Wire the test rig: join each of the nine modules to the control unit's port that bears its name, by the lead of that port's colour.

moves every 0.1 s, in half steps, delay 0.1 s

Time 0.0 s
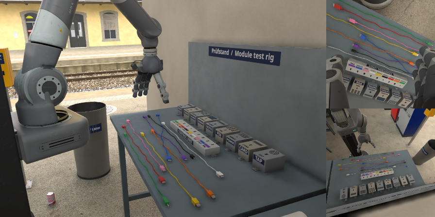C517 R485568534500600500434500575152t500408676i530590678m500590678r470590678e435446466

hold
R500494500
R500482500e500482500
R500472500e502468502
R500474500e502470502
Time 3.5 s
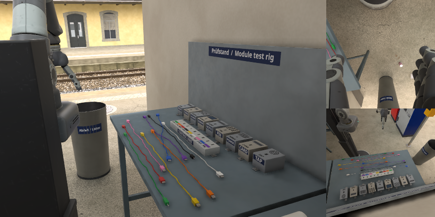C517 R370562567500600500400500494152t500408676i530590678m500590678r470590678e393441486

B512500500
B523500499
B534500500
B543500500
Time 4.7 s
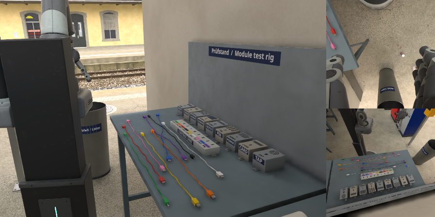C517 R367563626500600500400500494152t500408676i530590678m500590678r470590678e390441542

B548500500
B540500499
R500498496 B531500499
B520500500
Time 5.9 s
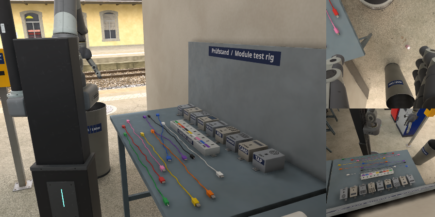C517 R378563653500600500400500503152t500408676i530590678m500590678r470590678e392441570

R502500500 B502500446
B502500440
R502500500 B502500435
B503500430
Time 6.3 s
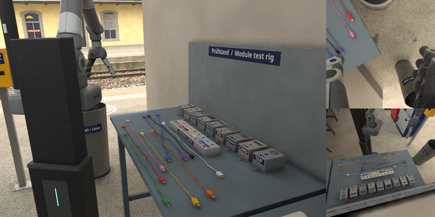C517 R399563655500600500402500518152t500408676i530590678m500590678r470590678e401441571

B503500426
B503500423
B503500421
B503500419
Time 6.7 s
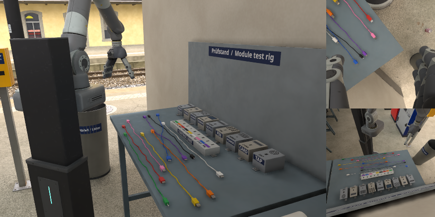C517 R434563651500600500410500543152t500408676i530590678m500590678r470590678e413441569

B503500419
B503500419
B503500420
B503500422
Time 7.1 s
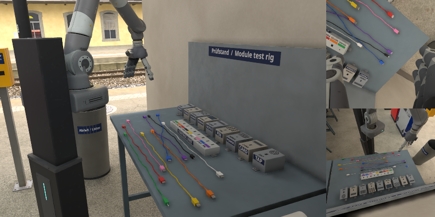C517 R466563638500600500423500564152t500408676i530590678m500590678r470590678e426441565

B503500425
B503500428
B503500432
B503500437
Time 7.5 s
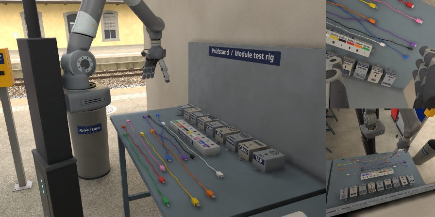C517 R492563620500600500440500580152t500408676i530590678m500590678r470590678e436441557

B503500443
B502500449
B501500456
R498498500 B501500463
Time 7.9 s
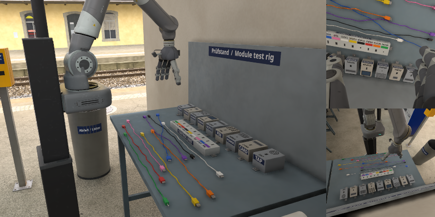C517 R508563603500600500454500589152t500408676i530590678m500590678r470590678e443441550

B502500471
B501500478
R500502502 B501500486
R498500502
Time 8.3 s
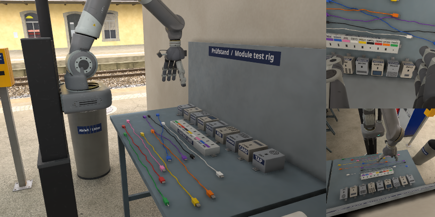C517 R514563594500600500461500592152t500408676i530590678m500590678r470590678e445441546

hold
hold
hold
hold
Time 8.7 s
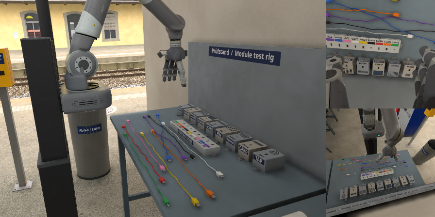C517 R515563593500600500462500593152t500408676i530590678m500590678r470590678e446441546

Ri500502499r500502499
Ri500510495r500510495
Ri500520490r500520490
Ri500523487r500523487
Ri500524484r500524484
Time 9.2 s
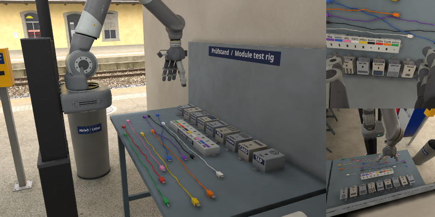C517 R515563594500600500462500593152t500408676i530599674m500590678r470599674e446441546

hold
Ri500511492r500511492
hold
hold
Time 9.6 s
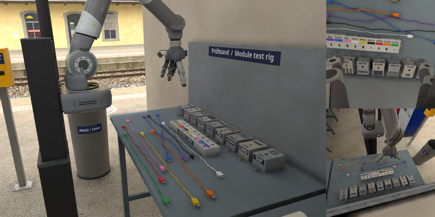C517 R515563594500600500462500593152t500407676i530623658m500590678r470623658e446441546

R496510480t500508500m500493500
R493520454500496502500t500512500m500488500
R487530428498484504500t500511500m500489500
R485540410496472506500t500509499m500490499
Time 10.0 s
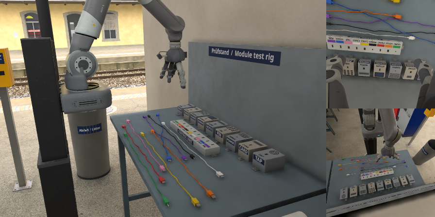C517 R514565589499600500461500592146t500414677i530624658m500583679r470624658e445440544

R483546400492462506500t500508499m500489499
R481548396488456508500t500507500m500489500
R481546398486454510500t500507500m500488500
R483546402482452510500t500507500m500487500
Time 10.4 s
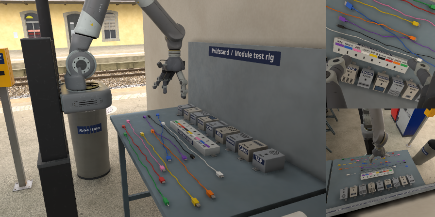C517 R511573570496600495441502580124t500424676i530624658m500571678r470624658e446440540

R483544410478452512500t500507500m500488500
R485542416476454512500t500508499m500488500
R487544422476456512500t500508499m500488499
R487548428474456512500t500509500m500488495
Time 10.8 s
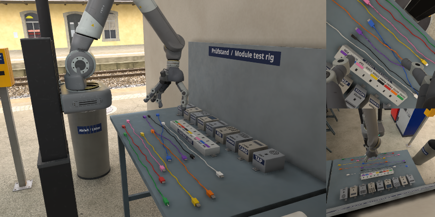C517 R506585546492597477413504549100t500432676i530624658m500555678r470624658e452442539

R487556434472456514500t500509500m500488489
R489566442472456514500t500510500m500486483
R493578450470458514500t500510500m500489487
R493588458472460514500t500510499m500490493
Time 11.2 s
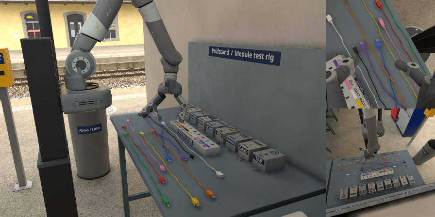C517 R503597531493590456401500516073t500442676i530624658m500538667r470624658e462449544

R492596468478470512500t500512492m500492498
R494596476486482506500t500512488
R496578482494490502500t500512484
R498556488t500512488
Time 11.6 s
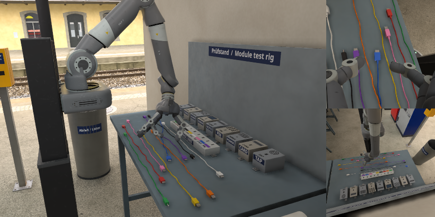C517 R501617522496581441401492494048t500456670i530624658m500527660r470624658e479466557

R500528494500500498500t500509493
R500508500t500507497
Rt500505500
Rt500498503i500499500m500491497r500499500
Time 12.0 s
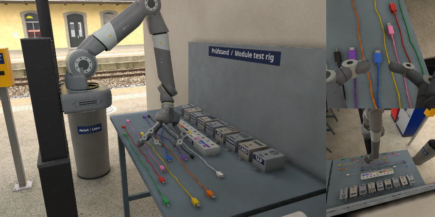C517 R501625521497580441401492493034t500468657i530624658m500526660r470624658e483472561

R500504498t500502501i500501499m500499500r500501499
R502528492500498500500t500502500i500502498m500501501r500502498
R504552486500496500500i500503497r500503497
R504552488500496498500i500504496r500504496
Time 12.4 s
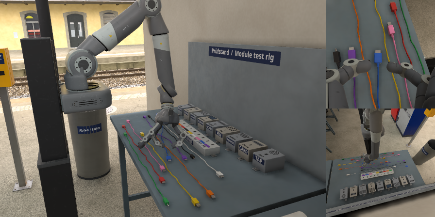C517 R501627520498580441401492492030t500470659i530622660m500523660r470622660e484474562

R502536492i500504496m500501500
R500520492
R502510490
R502508492r500506494
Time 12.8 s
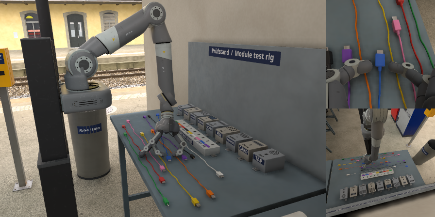C517 R502636518500580440401492490030t500472658i530621660m500525660r470621660e488483565

R500510496r500506495
R498514498r500505495
R498518500r500503497
Rr500499501
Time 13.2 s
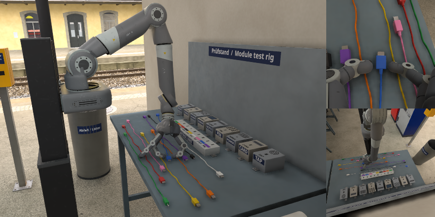C517 R502637517499581441401492491030t500473657i530621660m500525660r470627655e489484565

R496516500r500497503
Rt500499503r500495504
Rt500498504
Rt500502504i500503497m500496500
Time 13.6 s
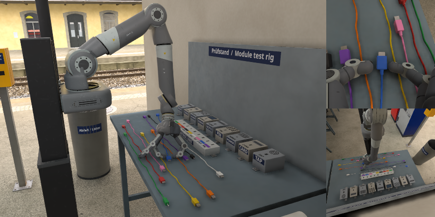C517 R503638516500581441401493491029t500473655i530621660m500525660r470629653e489484565

Rt500503503m500495500r500496504
Rm500495500
Rm500495500
Rt500502502m500495500
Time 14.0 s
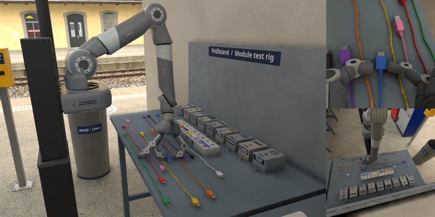C517 R503637516500581441401493491024t500474656i530621661m500522660r470629653e489484565

Rt500502502m500495500
Rt500497502m500495500
Rt500502501m500494497
Rt500511497i500501499m500481489r500493506
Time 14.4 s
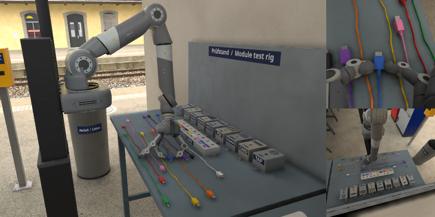C517 R503638516500581441401493491018t500475655i530620661m500516661r470629653e489484565

Rt500519492i500497502m500471479r500493507
R494512502t500522491i500494505m500469477
R494500502i500494505m500469478
R494484500t500522490i500496503r500491508
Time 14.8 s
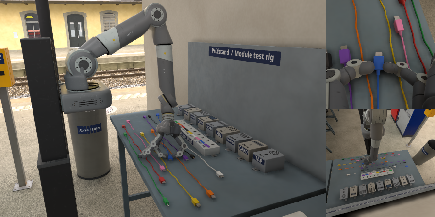C517 R503638517500581441401493491014t500476655i530614666m500514659r470628654e489484565

R498460498t500522489i500496503m500467476r500490508
R500444500t500520489i500496503m500468477r500491507
R498460500t500517491i500495503m500471481r500492506
R500486500t500514494m500475485r500492505
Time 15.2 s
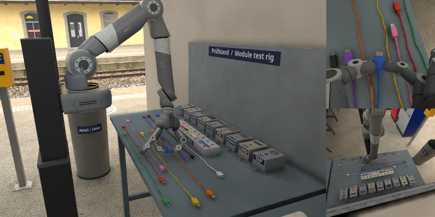C517 R502629517500581441401493490014t500478657i530609670m500515660r470616664e486477562

Rm500476485r500492505
Rt500511495i500496502m500481489r500492505
Rt500510496i500496502m500482490r500492505
R500498500500498500500t500510495i500496502r500492505
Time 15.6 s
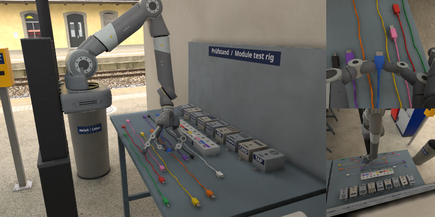C517 R502628517500581441401492490014t500478657i530605672m500515660r470607670e485475562

R506488502504492496500i500496502r500492504
R514476506512486492500
R520464510518476488500
R524458510522470488500t500511495i500498501r500496501
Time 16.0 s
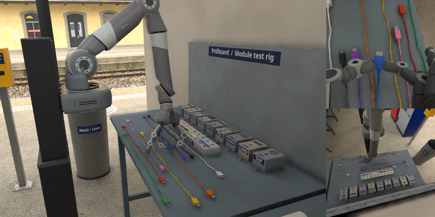C517 R504624518508584446402498482014t500477657i530600674m500515661r470597675e482471562

R522462512522470490500t500512494i500498501m500480488r500497501e448452505
R520470512520474494500t500514493m500477486e462460487
R520474512520476498500i500498501m500478486r500499501e479460446
R530474514524472500500t500511494i500498501m500481489e485456414
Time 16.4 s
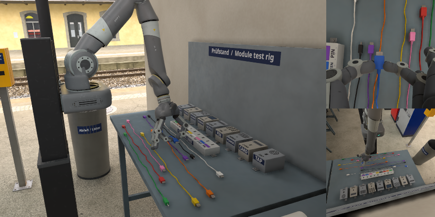C517 R509617521523590464408508462014t500477657i530598675m500515660r470594676e471460561

R538470519530468504500t500512494m500480488
R542472521534470510500t500515492i500499500m500476485
R544478523534476516500t500517491m500473482r500501500e499490464
R546482523534482520500t500519489m500470479e512504476
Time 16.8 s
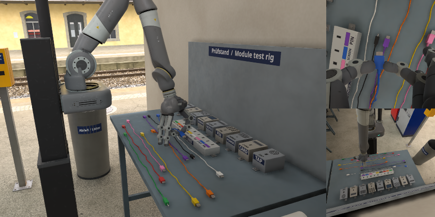C517 R517611525523597490417514445014t500478657i530596676m500515660r470594677e468452544

R546486523536488525500t500521488i500498500m500467476e530516466
R544488519538494531500t500522487m500466474e547530457
R546492519540498533500r500500499e559544455
R546494517542502535500
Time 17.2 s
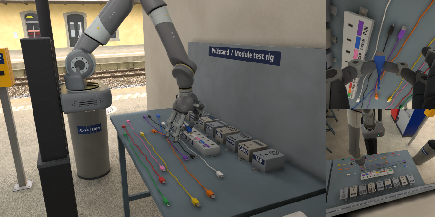C517 R526608531503599517419512443014t500478657i530594676m500515661r470595677e473455539

R544496519542506535500
R544498519542510533500
R544502521542512531500
R544504519542514531500
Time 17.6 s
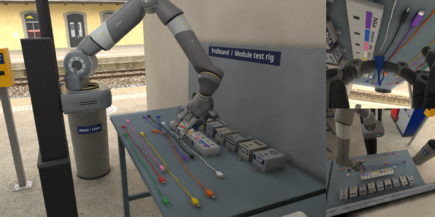C517 R534607535480587545413506451014t500478657i530594676m500515661r470595676e487468528

R546506521544516531500
R548510521542518527500
R550528523530514518500
R550544527518508508500
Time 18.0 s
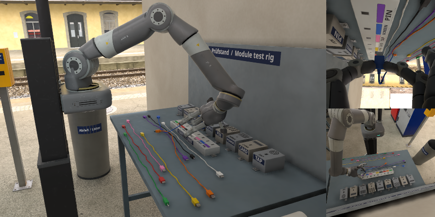C517 R544608539470565570408499461014t500478657i530594676m500515661r470595676e498488513

R534548522510504502500
R514542508
R502524500
Rt500520488m500467477r500499501
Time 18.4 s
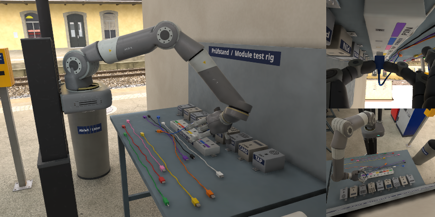C517 R549617543469560574407498463014t500478657i530594676m500515661r470595676e504504509

Rt500517490i500496502m500471481r500496502
Rt500514492i500493503m500476485r500492503
Rt500511494i500494503m500481489r500494502
R500502502t500510495i500499501m500482490r500499500
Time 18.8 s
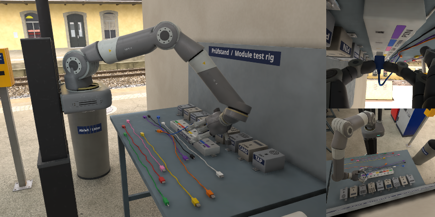C517 R549618543470560574407499463014t500478657i530590678m500515661r470590678e504504509

R500508502i500503499r500503499
R502516502i500504498r500504499
R502520500
R500520500500502500500i500503499r500503499
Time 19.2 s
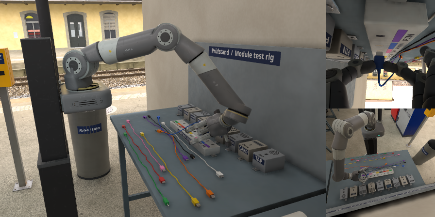C517 R550620543470560574407499463014t500478657i530591677m500515661r470592677e504506509

R500514502
R500510500
R500508500
R500508500
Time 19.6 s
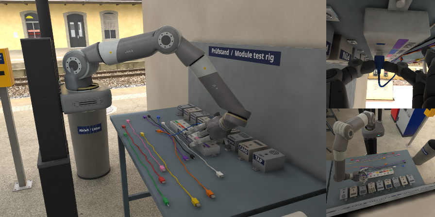C517 R550623543471560574407499464014t500478657i530594677m500515661r470594677e505509509

R500506500
R500508500t500513493m500479487
Rt500515492m500475485
Rt500517491m500472482
